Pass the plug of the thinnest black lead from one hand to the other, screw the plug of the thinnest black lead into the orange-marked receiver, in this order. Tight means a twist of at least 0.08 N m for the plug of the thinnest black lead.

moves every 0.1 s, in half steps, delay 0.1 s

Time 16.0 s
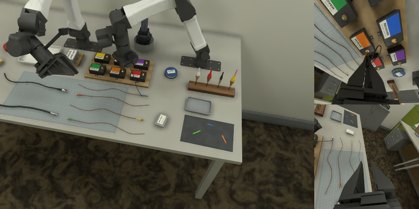C555 R432683406570554453484448416024 L468717453510599487576501565003

L504500500499500498500
hold
L503500498
L498500501500500500500
L496500500502500503500
L494500501
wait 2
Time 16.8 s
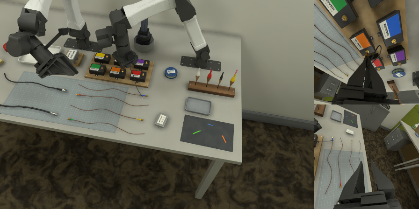C555 R432683406570554453484448416024 L468718453509599487576501565003

L502500499500500500500
L503502498499500498500
L504502500
L504502500499500498500
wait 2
L503508498501500497500
L503514501501500494500
L504518502
L503518498
L504516500501500494500
hold
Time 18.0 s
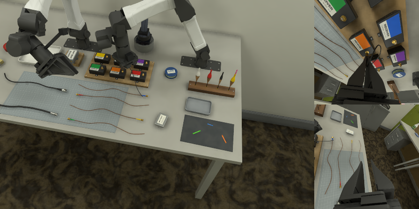C555 R432683406570554453484448416024 L468719453511599487576500565003

L504518500
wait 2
L503512498499550498500
L500508496498600501500
L498508501499626503500
L498508504499630503500
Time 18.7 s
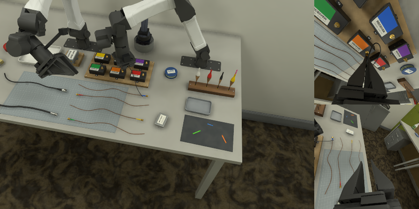C555 R432683406570554453484448416024 L468719453505599484592501538003

L499510503499630503500
L498510501498630501500
L498510501497630502500
L500510500497618502500
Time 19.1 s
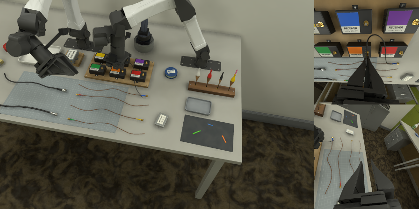C555 R432683406570554453484448416024 L467719453489598486587503451003

L500510500498580501500
L500510500500534500500
hold
hold
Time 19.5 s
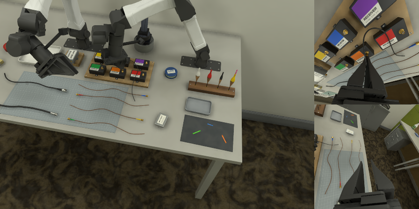C555 R432683406570554453484448416024 L467719453482598493549503413003

hold
hold
hold
L500510500500504500517
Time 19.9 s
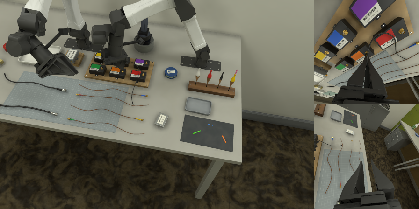C555 R432683406570554453484448416024 L467719454482598493548503412003

hold
hold
hold
L498506501500496500500
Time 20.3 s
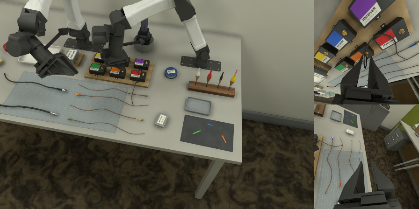C555 R432683406570554453484448416024 L467719453482598493548503412020

L500506500502484499500
L500506500504464500500
L500506500510436496500
L505508497513412494500
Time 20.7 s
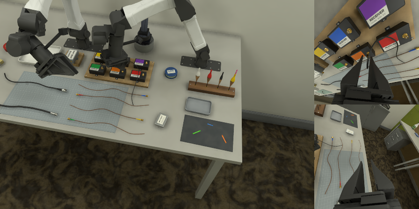C555 R432683406570554453484448416024 L466719454482598493561505421020

L506508494513398494500
L503508493512398493500
L507510496514398492500
L511510498514400492500
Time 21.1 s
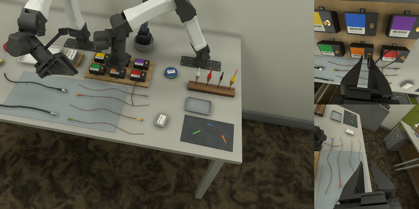C555 R432683406570554453484448416024 L466719454489599494597509477020

L511510498514398492500
L509502499513404494500
L504492500511418498500
L506488501507438500500
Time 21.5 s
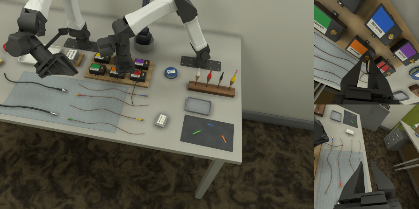C555 R432683406570554453484448416024 L467722453498600498593503536020

L504488502506456501500
L506492501504492500480
L506498501504550500500
L503500501503600498500
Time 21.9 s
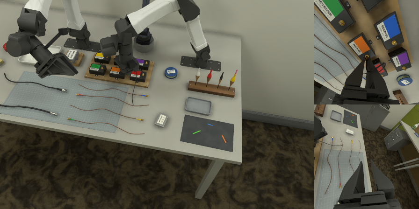C555 R432683406570554453484448416024 L468722453498600500582501557008

L501500502502624499500
L502498503502628499500
L501500502503628501500
L502498499501630502500
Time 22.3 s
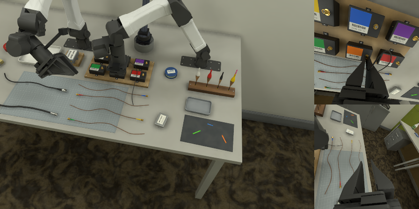C555 R432683406570554453484448416024 L468722454499600501597501477007

L502500499500628500500
L502498499498628501500
L501496497498630501500
L499494498498630501500
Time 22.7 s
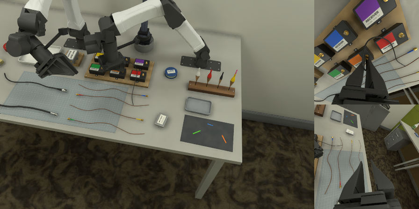C555 R432683406570554453484448416024 L468722454499600501554502416007

L499492498497630502500
L498492497498630504500
L501492497498630504500
L499492498496630505500
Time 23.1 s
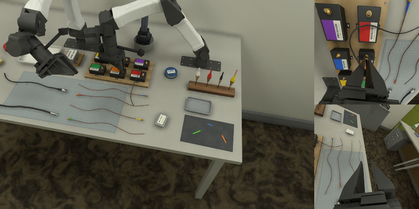C555 R432683406570554453484448416024 L468722454499600502468501405007

L499492498496630505500
L499492498496628505500
L501492497496630505500
L500492496498610504500
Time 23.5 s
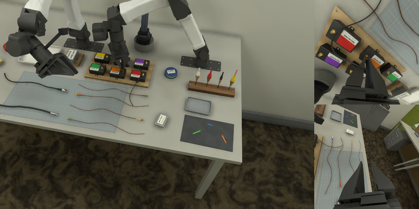C555 R432683406570554453484448416024 L468722453499600502403499476007

L500492500498564504500
hold
L501492497
hold
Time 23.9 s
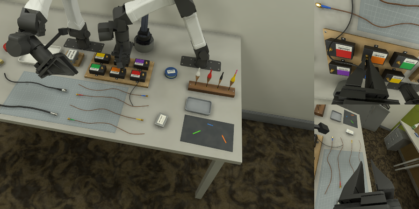C555 R432683406570554453484448416024 L468722453499600502401499514007

L500492500499484503513
L501492502500438500500
L501492497501394497500
L496498498501374497500
L498506501502372496500
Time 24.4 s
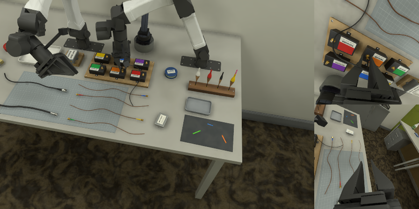C555 R432683406570554453484448416024 L468721453498600501403499476020

L502508499501372494500
L501506494501370494500
L502504496502370496500
L501502497502368496500
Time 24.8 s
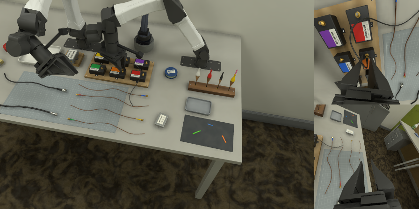C555 R432683406570554453484448416024 L468721454499600501457501410020

L501502497502370496500
L499502498501372497500
L499500498502370499500
L502500499503372498500
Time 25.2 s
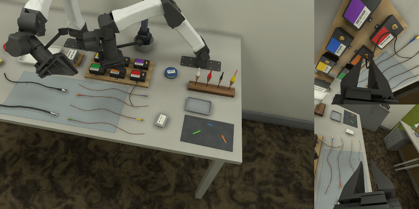C555 R432683406570554453484448416024 L468720453498600501544502410020

L503496498502370499500
L500488496501372502500
L498484497499372503500
L496486498499372503500
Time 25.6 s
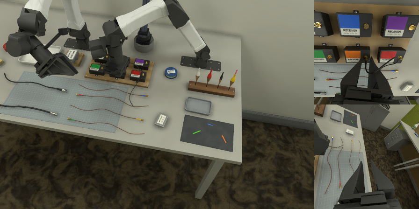C555 R432683406570554453484448416024 L468722454500600502594500467020

L496492500501372502500
L497496499501410502480
L501498497500498500500
L501498497499580503500
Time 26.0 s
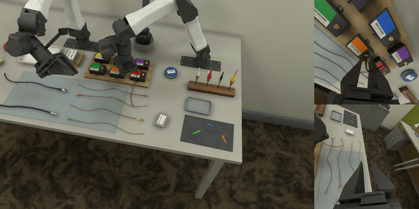C555 R432683406570554453484448416024 L468721454499600502584499554011

L502498503500620500500
L502496503500630500500
L502496499500630500500
L502498499498630501500
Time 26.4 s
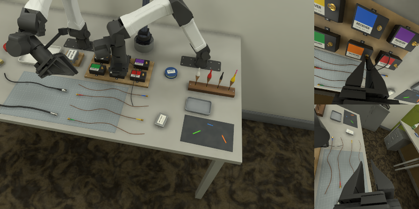C555 R432683406570554453484448416024 L468722454499600502600501500008

L502498499499628503500
L502496499498630501500
L501494497498630501500
L499494498497632502500
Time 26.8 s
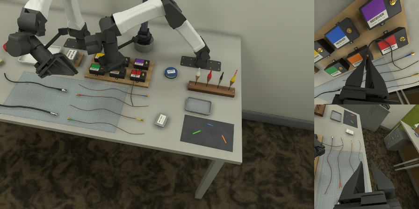C555 R432683406570554453484448416024 L468722454498600502554502416008

L498492497497630502500
L501490497497628502500
L501490497496628505500
L501490497496628505500
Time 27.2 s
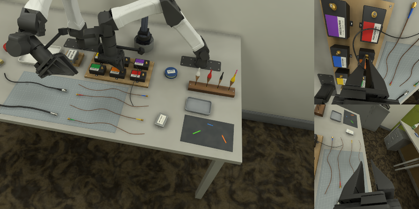C555 R432683406570554453484448416024 L468721454499600502468502405008

L499490498496630505500
L499490498496630505500
L500490496496630505500
L500490496496610505500
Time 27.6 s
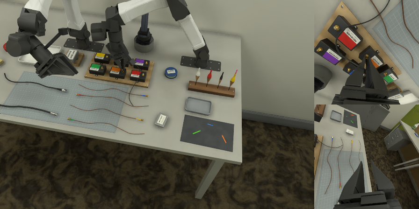C555 R432683406570554453484448416024 L468722454499600502406500465008

L499490498498566504500
hold
hold
L500492500498452501512
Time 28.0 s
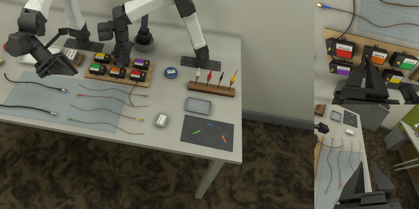C555 R432683406570554453484448416024 L468722453500600502401499514008

L502496499500402500500
L502496496501374497500
L501496497501370497500
L501496497500370496500
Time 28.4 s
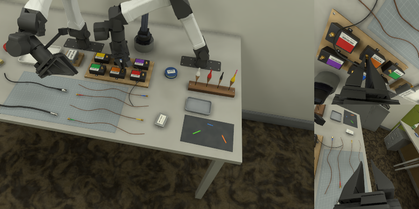C555 R432683406570554453484448416024 L468722453499600502404499472008

L501496497500372496500
L501502497501372494500
L502506496501370494500
L502504496502370496500
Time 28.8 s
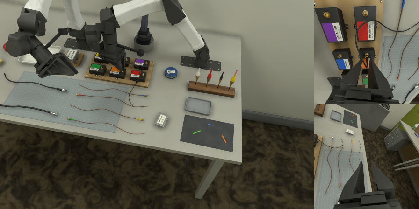C555 R432683406570554453484448416024 L468720454498600502472501404020

L501500497501370497500
L501500497501370497500
L499498498502372499500
L503496498502370499500
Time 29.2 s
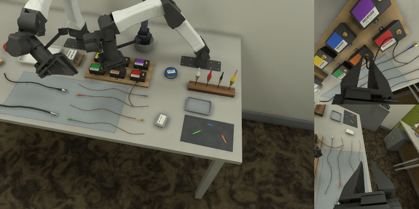C555 R432683406570554453484448416024 L467721453498600502557502418020

L502490496500372500500
L500486496499370503500
L497486495499372503500
L498490497501372502500
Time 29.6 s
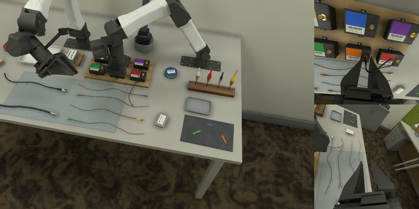C555 R432683406570554453484448416024 L468722454500600502598501481020

L499494498500388500480
L502498499500470500500
L501500494498560501500
L504500502500614500500
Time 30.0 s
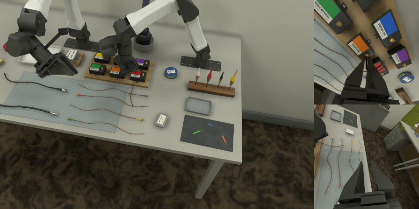C555 R432683406570554453484448416024 L468721453499600502585500553008

L502498503500628500500
L503498501498628501500
L502498499498630501500
L502498499500630500500
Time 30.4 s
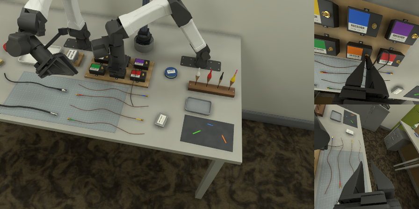C555 R432683406570554453484448416024 L468721454499600502599502485008

L502498499497632499500
L501496497497632502500
L501494497497630502500
L501492497497628502500
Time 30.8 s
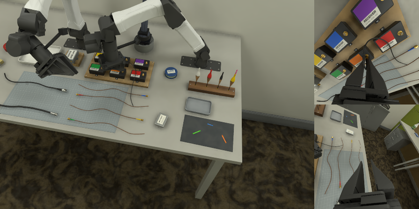C555 R432683406570554453484448416024 L468721454498600502540503408008

L501492497495628503500
L501492497495630503500
L501492497495630503500
L501492497495628503500
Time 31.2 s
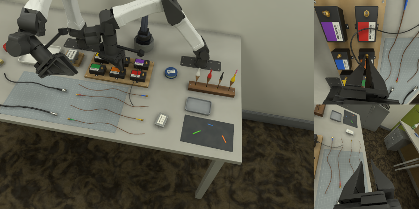C555 R432683406570554453484448416024 L467721454498600502453501412008

L501492497496628505500
L501492494496628505500
L501492494496622505500
L501492497496580505500
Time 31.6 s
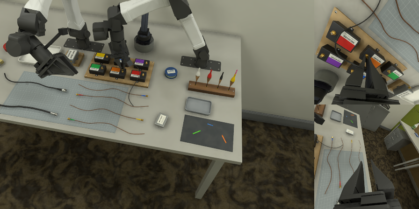C555 R432683406570554453484448416024 L468721453499600502402499480008

hold
hold
hold
L502496499499452498512
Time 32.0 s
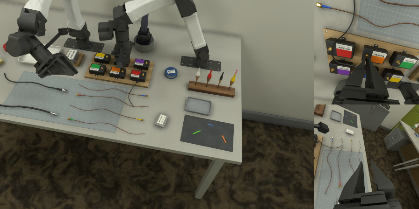C555 R432683406570554453484448416024 L468721453499600502401498514008

L502498499501402497500
L501498494500374496500
L501502497500370496500
L502506496501372494500
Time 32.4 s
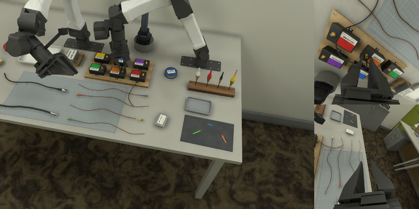C555 R432683406570554453484448416024 L468721453498600502408499461020

L504506495501370494500
L504506495501370494500
L502504496501368494500
L500502496501370497500
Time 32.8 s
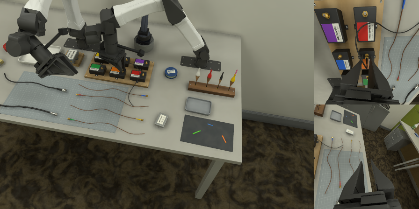C555 R432683406570554453484448416024 L468721454498600502461501408020

L498500497501372497500
L498500497501370497500
L498498497502370499500
L502498496502370499500
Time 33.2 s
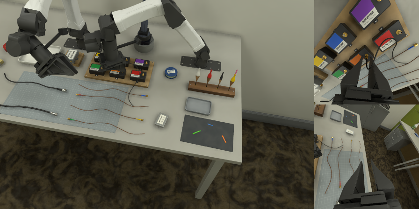C555 R432683406570554453484448416024 L468721453498600502557502418020

L504494495502370499500
L500488496500370500500
L497486495499372503500
L496488498499372503500
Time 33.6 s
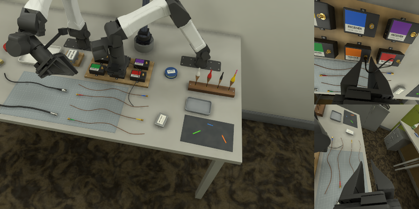C555 R432683406570554453484448416024 L468722453500600502600500492020

L499492498500390500480
L501498497500468500500
L502500496498560501500
L503500501498614501500
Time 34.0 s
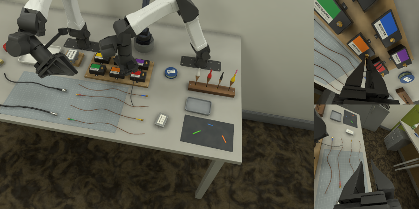C555 R432683406570554453484448416024 L468721453499600502585500553008

L501500502500630500500
L502500499500630500500
L503500498498632501500
L502500496498630501500
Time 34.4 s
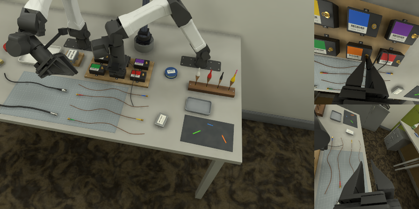C555 R432683406570554453484448416024 L468721454499600502599502484007

L501500497498630501500
L501498497497628502500
L500496496497626502500
L498494497497628502500
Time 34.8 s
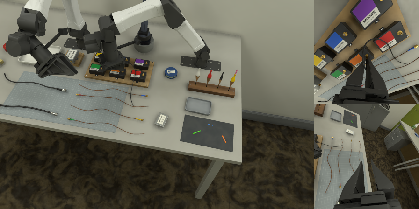C555 R432683406570554453484448416024 L468721454498600502539503408007

L498494497497630502500
L500494496495630503500
L501494497496630505500
L501494497496630505500
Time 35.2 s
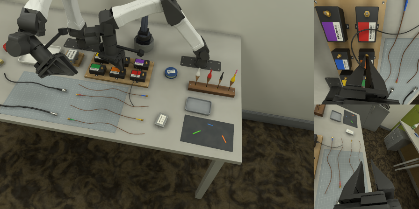C555 R432683406570554453484448416024 L468721454499600502454502411007

L501494497496630505500
L500494496496630505500
L501492494496620505500
L501492497496578505500
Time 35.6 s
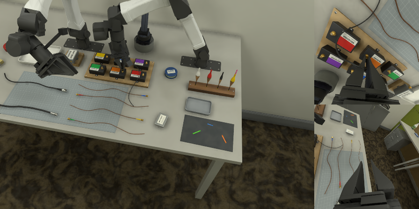C555 R432683406570554453484448416024 L468721453499600502405500470007

L501492497498534504500
hold
hold
L502496499499452498513
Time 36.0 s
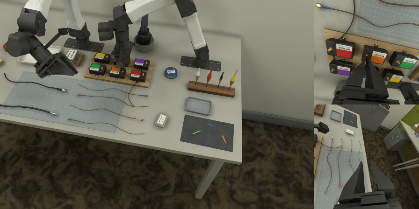C555 R432683406570554453484448416024 L468721453499600502401498514007

L502498499501402497500
L502498496500372496500
L501502497500370496500
L502506496501368494500
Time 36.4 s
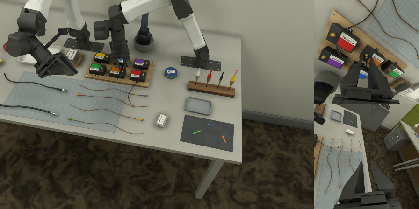C555 R432683406570554453484448416024 L468721453498600502407499463020

L504506495501370494500
L502504496501370494500
L501504497501370494500
L500504496501370497500
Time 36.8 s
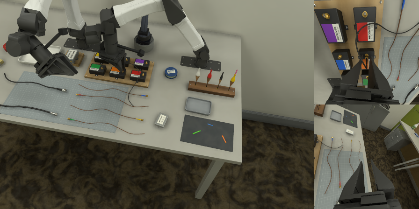C555 R432683406570554453484448416024 L468721453499600502472501404020

L500502496501370497500
L498500497502372499500
L498498497502372499500
L501498497502370499500
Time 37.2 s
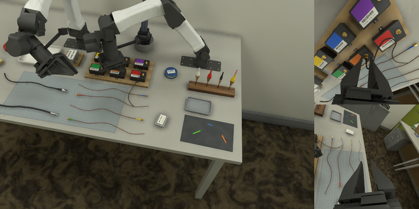C555 R432683406570554453484448416024 L468721453498600502547502412020

L501492497500372500500
L500486496499372503500
L498486497499370503500
L498488497500370500500
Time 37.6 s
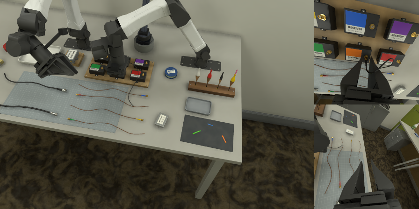C555 R432683406570554453484448416024 L468722453499600502600501492020

L499494498500388500480
L501498497500472500500
L502500496498562501500
L503500501498614501500
